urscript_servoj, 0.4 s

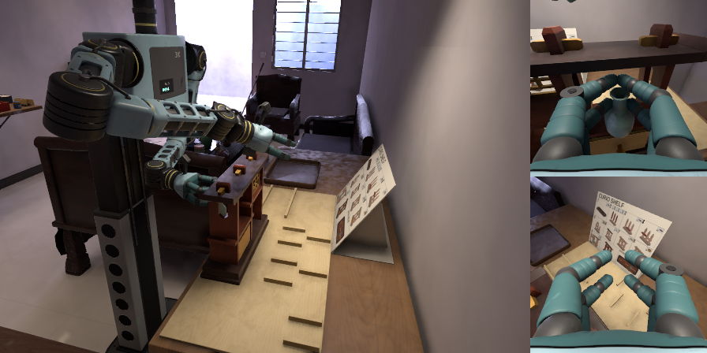R joints 73 65 -96 129 17 -24 151, 491 -72 353, 64 64 -42, 70 -71 -1, 14, tips 19 -15 131, 19 15 131, -19 15 131, -19 -16 131. L joints -8 -4 -77 83 86 67 1, 315 -148 220, 98 -19 -10, -19 -98 -2, 0, tips 19 5 130, 19 -8 130, -19 -14 131, -19 17 131. Torso joints 915. Base. Camera 628 -921 628, -20 90 -39, 97 23 3
servoj([1.2805, 1.1273, -1.6791, 2.2481, 0.2968, -0.4269, 2.6367]) # right
rq_move(222) # right
set_thumb([0.019, -0.015, 0.131]) # right
set_index([0.019, 0.015, 0.131]) # right
set_middle([-0.019, 0.015, 0.131]) # right
set_ring([-0.019, -0.016, 0.131]) # right
servoj([-0.1360, -0.0672, -1.3499, 1.4571, 1.4959, 1.1657, 0.0229]) # left
rq_move(255) # left
set_thumb([0.019, 0.005, 0.130]) # left
set_index([0.019, -0.008, 0.130]) # left
set_middle([-0.019, -0.014, 0.131]) # left
set_ring([-0.019, 0.017, 0.131]) # left
set_torso([0.915])
set_base([0.000, 0.000, 0.0000])

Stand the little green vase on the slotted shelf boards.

servoj([1.2797, 1.1275, -1.6786, 2.2490, 0.2954, -0.4270, 2.6374]) # right
set_thumb([0.019, -0.016, 0.131]) # right
servoj([-0.0728, -0.1111, -1.2901, 1.3981, 1.5364, 1.1039, 0.0277]) # left
set_thumb([0.019, 0.003, 0.130]) # left
set_index([0.019, -0.005, 0.129]) # left
set_middle([-0.019, -0.010, 0.130]) # left
set_ring([-0.019, 0.012, 0.130]) # left
